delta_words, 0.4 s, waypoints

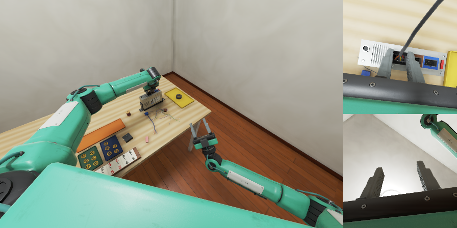R 134 466 351, -37 -57 73, -88 48 -7, 60. L -174 536 710, -32 86 40, 78 0 62, 24. Camera 684, 0 75 66, 100 0 0

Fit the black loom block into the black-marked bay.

R right 0 L down 5 close 24
